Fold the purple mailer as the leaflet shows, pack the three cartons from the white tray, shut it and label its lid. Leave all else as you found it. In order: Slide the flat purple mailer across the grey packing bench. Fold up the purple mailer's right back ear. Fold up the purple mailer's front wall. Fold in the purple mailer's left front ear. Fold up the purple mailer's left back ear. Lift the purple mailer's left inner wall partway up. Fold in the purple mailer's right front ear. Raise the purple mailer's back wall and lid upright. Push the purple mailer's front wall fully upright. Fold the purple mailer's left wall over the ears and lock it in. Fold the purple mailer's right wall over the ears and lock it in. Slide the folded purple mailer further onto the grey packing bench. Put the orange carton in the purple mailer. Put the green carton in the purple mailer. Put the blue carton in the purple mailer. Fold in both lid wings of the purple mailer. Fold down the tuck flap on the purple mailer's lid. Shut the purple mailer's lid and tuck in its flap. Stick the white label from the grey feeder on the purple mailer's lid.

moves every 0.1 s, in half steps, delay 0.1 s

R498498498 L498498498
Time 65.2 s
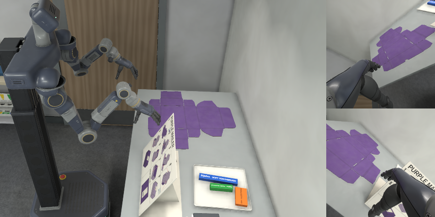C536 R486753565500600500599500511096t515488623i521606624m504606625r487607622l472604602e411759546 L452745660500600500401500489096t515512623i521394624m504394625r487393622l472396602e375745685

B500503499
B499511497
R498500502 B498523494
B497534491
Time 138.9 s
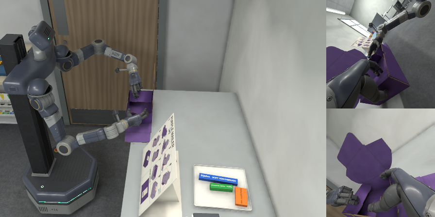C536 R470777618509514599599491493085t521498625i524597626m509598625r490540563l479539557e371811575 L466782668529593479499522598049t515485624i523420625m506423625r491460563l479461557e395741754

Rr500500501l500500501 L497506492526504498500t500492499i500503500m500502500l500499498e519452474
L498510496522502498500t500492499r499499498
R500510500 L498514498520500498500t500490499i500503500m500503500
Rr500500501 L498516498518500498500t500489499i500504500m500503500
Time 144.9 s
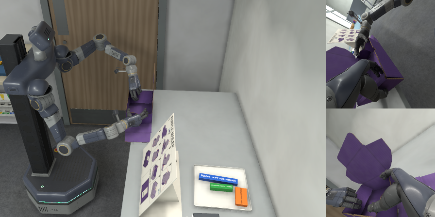C536 R470777618508514599599491493086t521497625i524597626m509598625r491540565l478539559e372811575 L466786669530595507500493600041t515481624i524424625m507427625r490460566l478461559e400727746

L500506500514500503500t501489498i499505499m500503499l500499498e510478479
L500506502516500503500t501489498i499506499m500504499r500499498l500500498
L500506502514500501500t501489498i499507499m500504499r500499498
Lt501489498i500506499m500504499
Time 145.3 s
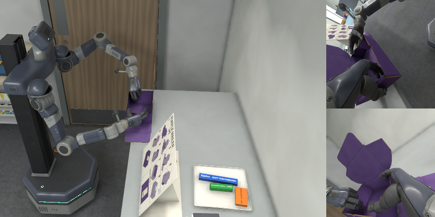C536 R470777618508514599599491493086t521497625i524597626m509598625r491540565l478539559e372811575 L466787670528594518501481598030t515475623i523428625m507431624r490459563l479460557e403722741

L498502502t502488498i500506499m499504500l500500499
L498502502t502487497i500506499m499504499r500500499
L498502502t502486497i500507499m500505499
L500502504t502485496i499508498m500506498r500500498l501499499
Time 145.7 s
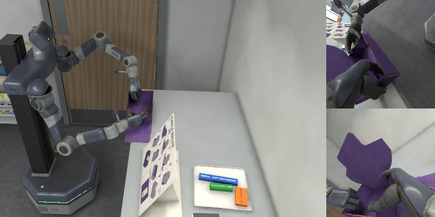C536 R470777618508514599599491493086t521497625i524597626m509598625r491540565l478539559e372811575 L466787671528594521500478598023t515471623i523432625m506434624r490459561l478460555e403721741

Lt502484496m500507498e502512504
Lt502483495i499510498m500509497
Lt502482495m500510497r500499499l500500499
Lt502481494i499511497
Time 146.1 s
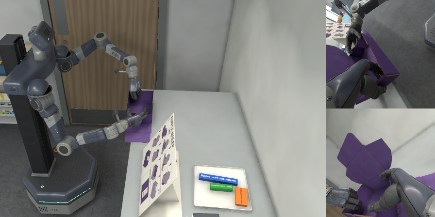C536 R470777618508514599599491493086t521497625i524597626m509598625r491540565l478539559e372811575 L466787671528594521501478598022t515470623i523432625m506434624r490459560l479459554e403722741

Lt502480493i499511497m499511496
Lt502478493i499512497m499512496r500500499
hold
Lt503476491m500512495l500499499
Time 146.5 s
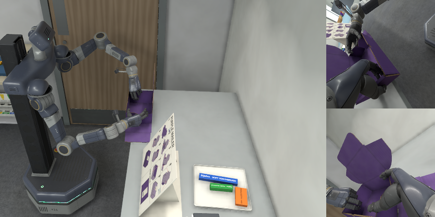C536 R470777618508514599599491493086t521497625i524597626m509598625r491540565l478539559e372811575 L466787671528594520500479598021t515470624i524434625m506435624r490458559l479460553e403722742

Lt503475491i498512496m500512495r500499499
L500502502
L498500504496500502500t503473490i498513496m499513494r499499499l500500499
L500500504490500501500
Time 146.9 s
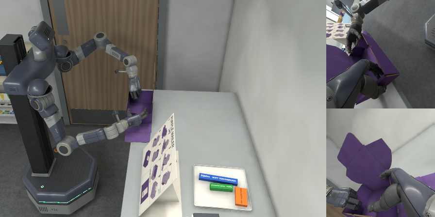C536 R470777618508514599599491493086t521497625i524597626m509598625r491540565l478539559e372811575 L466787671528594520501479598020t515470624i523434625m506435625r490457558l478459553e403722742

L500498504488500501500t503471488i498516495m499516493r500500499
L500498504488500499500
L500498504488500499500t504471488i498517495m500517493r500500499
L500496502490500499500
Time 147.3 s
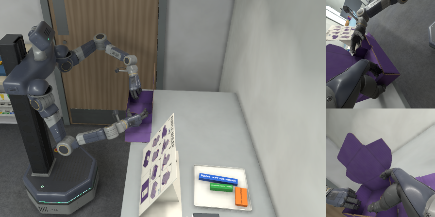C536 R470777618508514599599491493086t521497625i524597626m509598625r491540565l478539559e372811575 L466787672528595511500488599017t514467623i523435625m505436624r490457557l478459552e401726745

hold
hold
hold
hold
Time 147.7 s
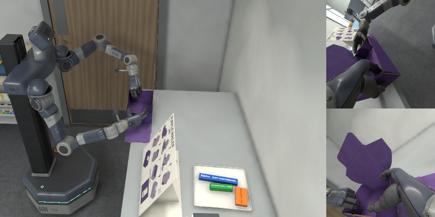C536 R470777618508514599599491493086t521497625i524597626m509598625r491540565l478539559e371811575 L466786672528596508501492600015t515467623i523436625m506437624r490457557l478459552e400729747

hold
hold
hold
hold
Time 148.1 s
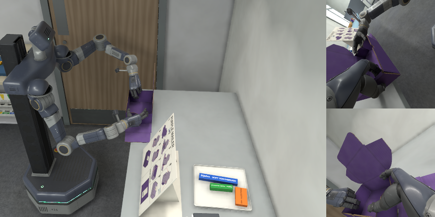C536 R470777618508514599599491493086t521497625i524597626m509598625r491540565l478539559e371811575 L466786672528596508500492600013t515466623i523437625m506439624r490457557l478459552e400728747

L498500498
Lt503474489i498512495m499513492l500499499
hold
hold
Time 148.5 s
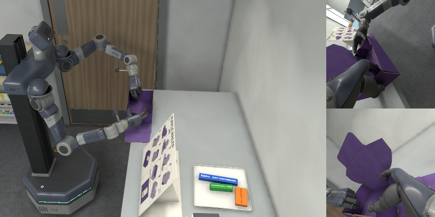C536 R470777618508514599599491493086t521497625i524597626m509598625r491540565l478539559e371811575 L466786673528596508500491600010t514465623i523439624m506441623r490457556l478458551e400728747

hold
hold
hold
L498498496494500501500t504474489i499511497m500512495
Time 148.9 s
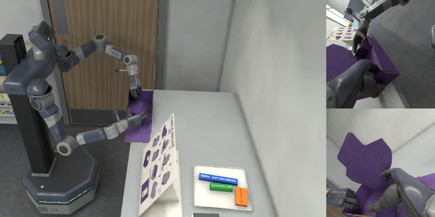C536 R470777618508514599599491493086t521497625i524597626m509598625r491540565l478539559e371811575 L466787673528596508500491600006t514463622i522442623m506443622r490457556l478458551e400728747

L498496498488500501500
L498496498486500501500
L498498498488500501500t503473489m499512495
L498498498488500501500t503473488
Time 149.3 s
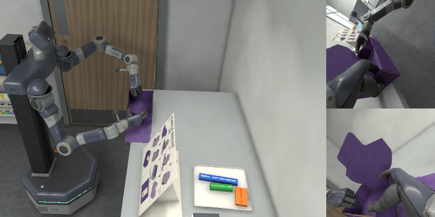C536 R470777618509514599599491493086t521497625i524597626m509598625r491540565l478539559e371811575 L466786673528596501500499600004t515463623i522444624m507444622r490457556l478458551e399732749

L498496498486500499500m498512494
Lm498512493r500500499
hold
L500498496
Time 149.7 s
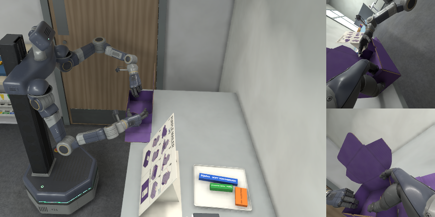C536 R470777618508514599599491493086t521497625i524597626m509598625r491540565l478539559e371811575 L466786673528596495500505600004t514463623i522444624m506444623r490457556l478458551e397736752

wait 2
L500500498491500511500t502477490i500507497m499511493
L502500498484502521500t502480492i500505498m500510494e513522489
L504500498484502523500t502481493i500504499m500509495
L506504501486502523500t502482493i499502499m500507496
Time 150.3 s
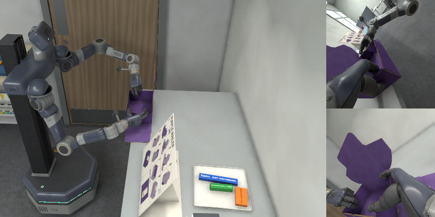C536 R470777618509514599599491493086t521497625i524597626m509598625r491540565l478539559e372811575 L466786673521597490501510599005t514464623i523445623m505445623r490456556l478458551e398738751

Rt494499499 L504512500489502515500t502482493
L502522500495498508500i500501500m499506497
L502528500t503482493i501500500m500505497
L502532500t504480493i500503499m500503499
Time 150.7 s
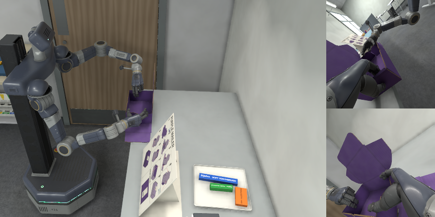C536 R470777618508514599599491493084t521498625i524597626m509598625r491540565l478539559e372812575 L466786673513598483501517598006t513466624i523445623m506446622r490456555l478458551e400741749

L502536500499500506500
L502538500t503485495i499502499m500502499
Lt501495499i500501500m500501500
Lt500501500i500499500m500499499r500500501
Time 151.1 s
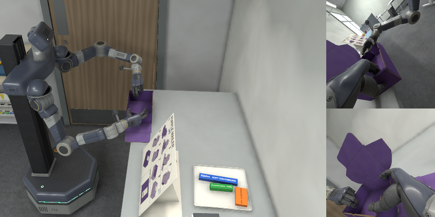C536 R470777618508514599599491493084t521499625i524597626m508598625r491540565l478539559e372812575 L466786673513598483501517598006t513466624i523446623m506445623r490456556l478458551e400742749

Lt500502500i501497501m500498500r500500501
Lt500502500i500495501m500496500r500500501
L502536504t500503499i500495500m500495500
Lt501503500i500494501m500493502r500503504l500500503
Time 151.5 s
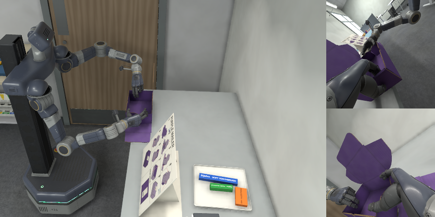C536 R470777618508514599599491493084t521499625i524597626m508598625r491540565l478539559e372812575 L466786672514597482501518598012t513470624i523443624m506443622r490456554l478458550e400742749

Li501494501m500494502r500501507l500501504
Lt502501500i501495501m500495502r500503512l501503506
Lt501500500m500497501r500502512l501501503
L502532504i500498501r500501512l502502504
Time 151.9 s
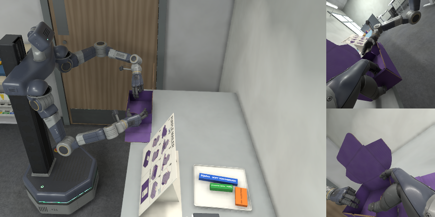C536 R470777618508514599599492493084t521499625i524597626m508598625r491540565l478539559e372812575 L466786672514597481501519598022t514473624i524436625m506436624r490458556l477459554e400743749

L502510500r500500512l501501503
L502486498m500499500r500500511l501501503e511480489
Re492496499 L502484496r500499511
Lr500499505
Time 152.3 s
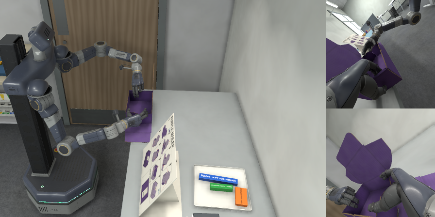C536 R470777618508514599599492493084t521498625i524597626m509597625r491540565l478539559e372811575 L466784673512598482501518598024t515473624i524434626m506434625r490461568l479461559e400741749

Lr500500499
R498510500 Lr500501496
hold
Lr500500498
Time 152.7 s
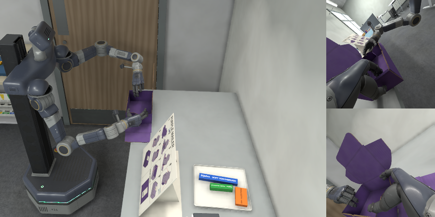C536 R470777618509514599599492493085t521498625i524597626m509597625r491540565l478539559e371811575 L466783673510598482500518598024t515473624i524434626m506434625r490460570l479461559e400740749

L498500502r500500498
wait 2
Lr500499499
hold
Lr500499499
Le502508498
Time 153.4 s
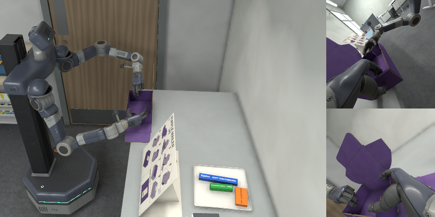C536 R470777618508514599599492493084t521498625i524597626m509597625r491540565l478539559e371811575 L466783673510598483500518598024t515473624i524434626m506434625r490460567l479461559e400740749

Re500500502 Le504536496
Le507556493
Le507558489
Le505560484
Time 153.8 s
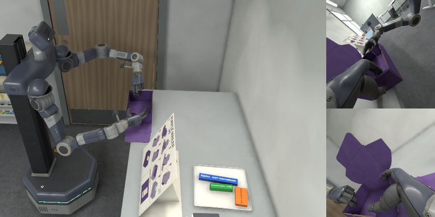C536 R470777618508514599599492493084t521498625i524597626m509597625r491540565l478539559e371811575 L466783673510598482501518598024t515473624i524434626m506434625r490460566l479461559e401747748

Le506558480
Le506556476
Le507558470
Le507554467
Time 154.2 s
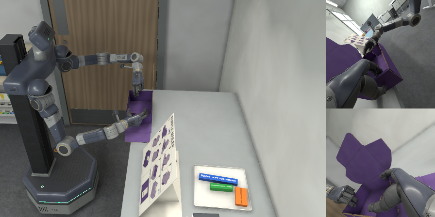C536 R470777618508514599599492493084t521498625i524597626m509597625r491540565l478539559e371811575 L466783673510598482500518598024t515473624i524434626m506434625r490460566l479461559e402760745

Lt500502500i500498499m500498500e507548465
L500486500t500510500i500489499m500489500e509530469
L500468500t500518501i500481500m500481501e512502481
L498456498502490502500t500524500i500476500m500476500
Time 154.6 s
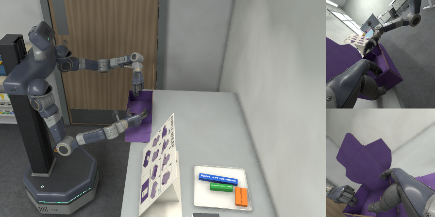C536 R470777618508514599599492493084t521498625i524597626m509597625r491540565l478539559e371811575 L466782673510598482500518598030t515476624i524431625m506430625r490460566l479461559e403770738

L498450498506478505500t500521500i500480500m500480500
L501452494507474507500
L503460488507472507500
L508470479507470507500t500502500
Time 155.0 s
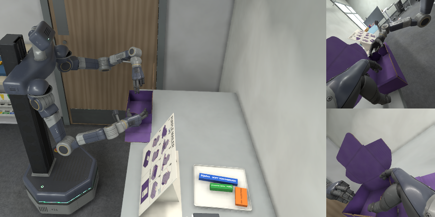C536 R470777618508514599599492493084t521498625i524597626m509597625r491540565l478539559e371811575 L466772673509599487487514598081t515501624i524405625m506405625r490460566l479461559e405765738

L511480467505470509500
L512490457505472507500
L514496453507472507500
R500510504 L517500451507472507500e521474474
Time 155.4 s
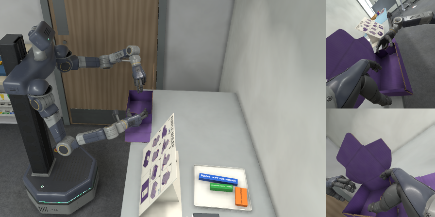C536 R470777618508514599599492493084t521498625i524597626m509597625r491540565l478539559e371811575 L469768666505600494464508593084t515503624i524404625m506404625r490460566l479461559e409760735

R499510508 L516504453505472507500e518474476
R501488508 L514522459505474507500
R502458504 L511546467504478504500
R492448473502508500500 L508566477502484502500
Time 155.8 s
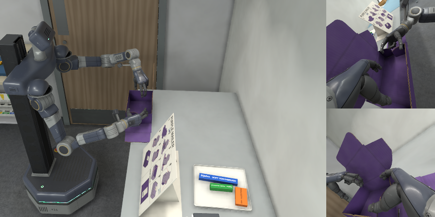C536 R470776619508514599599492493085t518497625i524597626m507597625r491540565l478539559e372811575 L472770656500600499445501584084t515503624i524404625m506404625r490460566l479461559e413755729

R476458433500520496500t499499500i500501500m500501501r500500501l501500501 L503576484500488498500
R467478427493518489500 L499572490500492498500
R467496447482508480500t500499500m500501500 L498564496500494500500e488534503
R472506457474502475500 L500552498e490526503
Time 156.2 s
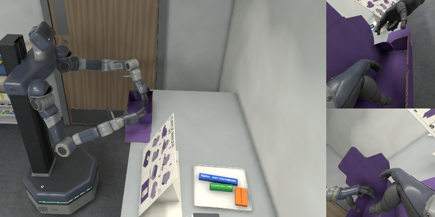C536 R467768608519515597598489483088t515496624i524598626m506598626r491540566l479539560e370811573 L474785652500600500437499578084t515503624i524404625m506404625r490460566l479461559e412763727

R471508461472502473500t500498500i500502500m500502500 L500542500e492522501
R471510463472502473500t500492499i500505500m500508500 L498532502
R471514465472502473500i500506499 L498526502
R473522469472502475500i500505499 L498526502m500499501
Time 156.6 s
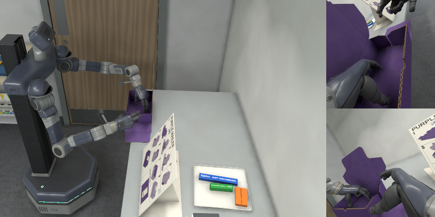C536 R461770599526531592593466485094t515493624i524601625m506601626r491541566l479539560e365813573 L474794652500600499436501577084t515503624i524404625m506404624r490460566l479461559e410768728

R474530475472502475500 L498526504502500502500m501498501
R476536480472500475500 L498526504t501499500
R475538484472500475500 Lm501497501
R475540484472502475500 Lm501496502
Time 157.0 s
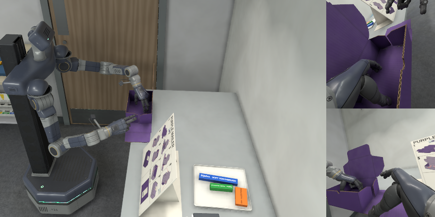C536 R455777592534543583584446493096t515488623i524606624m506606625r491541566l479539560e359815576 L474794652501600500436501577085t514504624i524404625m506405624r490460566l479461559e410768728

R475540484472502473500
R475540484472502473500 Lt501498501m501495502
R475540484472502475500
R476538482470502475500 Lt501498501
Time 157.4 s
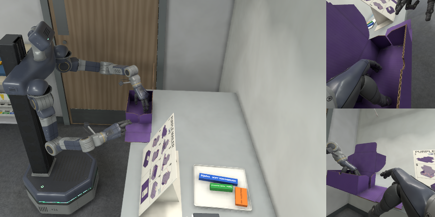C536 R450786588545552572572430505096t515488623i524606624m506606625r491541566l479539560e352817582 L474794652502600499436502577085t515504624i524404625m506405625r490460566l479461559e410768728

R476536482470502475500 Lm500494501
R475536484472502475500 Lt501498500
R476536482472502475500 Lm500493501
R476536482472500475500
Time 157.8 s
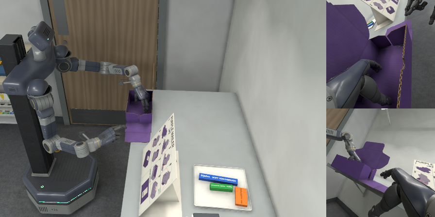C536 R445795583558557559557421520096t515488623i524606624m506606625r491541566l479539560e347818587 L474794652502600499436501577084t515504625i524404625m506405625r490460566l479461559e410768728

R476534482472502475500
R483524488482502482500 Lt501498501m500493502
R494510495493500493500 Lm500492502
hold
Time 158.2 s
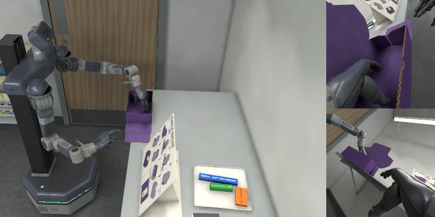C536 R440802579568555548543417535096t515488623i524606624m506606625r491541566l479539560e343819592 L474794652502600499436502577084t515503624i524404625m506405625r490460566l479461559e410768728

Lt501498500
Lm500491501
Lm500491500
hold
Lm500491500
Lm500491500
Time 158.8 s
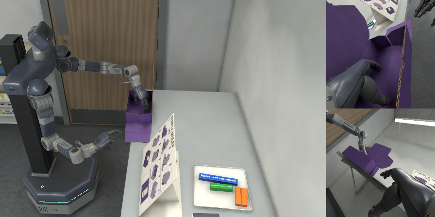C536 R440802579568556548543417536096t515488623i524606624m506606625r491541566l479539560e343819592 L474794652502600499436502577084t515503624i524404625m506404625r490460566l479461559e409768728

Lm500490500
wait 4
Lm500490500
hold
Lm500490500
hold
Lm500491501
Lm500492501
Lm500493501
hold
Lt502499501
hold
Lm500494501
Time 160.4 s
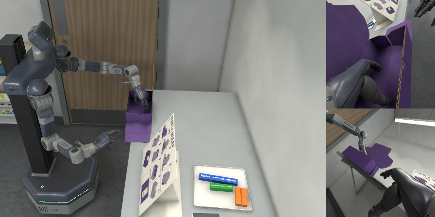C536 R440802579568556548543417536096t515488623i524606624m506606625r491541566l479539560e344819592 L474794652502600499436502577085t515503624i524404625m506402625r490460566l479461559e410768728

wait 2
Lt501500500m500494500
Lt500496500i500502500m500501500r500500499
Lt500492501i499504501m500504500r500500497l500500498
Lt500491501m500505500
R502508500 Lt500493501i500501500m500503501r500500497l501500497
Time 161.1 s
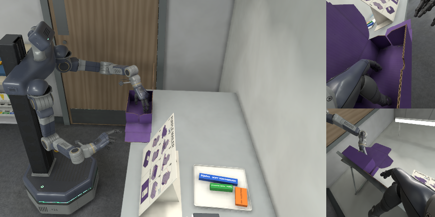C536 R440802579568556548543417535096t515488623i524606624m506606625r491541566l479539560e343819592 L474794652501600500436501577085t515504624i524406626m506403625r490460565l479461558e410768728

R502532500 Lt500495501i500499500r500500497
R504552502500498500500 Lt501496501m500502501l500499498
R508554503 Lt500497501r500499498
R514542501 Lr500499500l500499500
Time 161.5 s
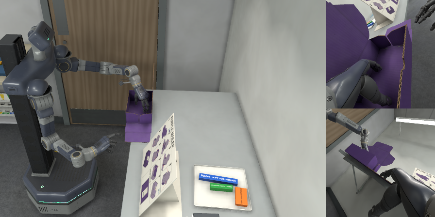C536 R441810579568555548542417536096t515488623i524606624m506606625r491541566l479539560e343819593 L474794652501600499436501577085t515504624i524406626m506403625r490460561l479460555e410768728

R528522501 Lt501496501l500500501
R542506500 Lt501494501i500501500m500503501
R550496501 Lt501492501m500504501r499500499l500500499
R544486500t500502501i500498501m500497500 Lt501491501r499500497l500499498
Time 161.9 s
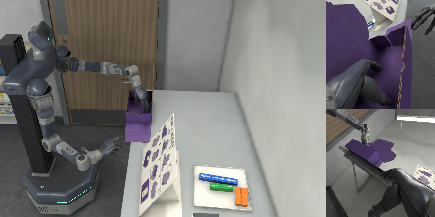C536 R448814579568556548543417536096t515488623i524606624m506606625r491541566l479539560e345819590 L474794652501600499436501577085t515504625i523406626m506403625r490459562l479460556e410768728

R526468500496500502500 Lt501492501
R512452501494498503500t500505501i500496501m500495500 Lt501493501m500503501r500499498l500499498
R508446503491496505500t500510502m500498500l500500499 Lt500494501i500500501
R508448505489494505500t500518503i500494502m500494501r499500497l500500497e519492468 Lt500495501i500499500m500502501l501500500
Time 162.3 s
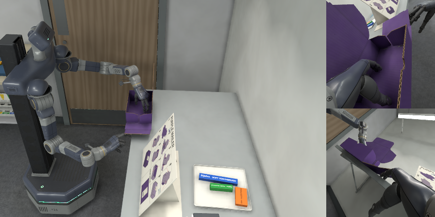C536 R453806579566558547543419539096t515491624i524602625m506601625r491541566l479539560e350818584 L474794652501600499436501577085t515504624i524406626m506403625r490458559l478459553e410768728

R507450507489494505500t501528503i499489503m500489501 Lr500500501l501501501
R507450507491494505500t501524500i499489502r500500497l500500497 Lt501493501i500501500m500504501
R509448513492494503500t501524497i499488502m500489499r500500497l501500498 Lt501491501
R509446513490494503500t501512497i500493500l501501498 Lt501492501r500500499l500500499
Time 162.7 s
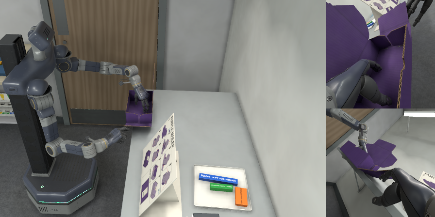C536 R455795581561564546544424547055t516520627i523590628m506590627r490540563l479539556e355816578 L474794652501600499436501577085t515504624i523406626m506403625r490458560l479460554e410768728

R508446517490494503500t499485499i501500498m500497499r500501503l500499503
R510448521490494503500t499479500i501500497r500500505l500499503 Lt501493501m500503501
R510452527492494501500t499478499i501505497m500506499 Lt500494501
R509456531496494500500t500492499i500501499m500504500l500500502 Li500500499r500500501l500500501
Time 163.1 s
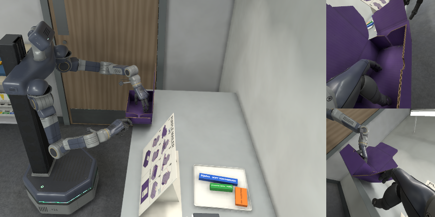C536 R457783584558569543544429555059t515511625i523586626m506585625r490540565l479539558e362813571 L474794652501600499436501577085t515504624i523406626m506403625r490459559l478460553e410768728

R509458535498494498500m500502500 Lt500495501
R510460539498492496500t500502500 Li500499500m500502501
R510464543496492496500t500510500i500497500m500496500r500500499l500500499 Lt501496501r500500501l501500501
R509468549498494496500t501518499i500493500m500492499r500500497l501500497 Lm500501501r500500502l501501502
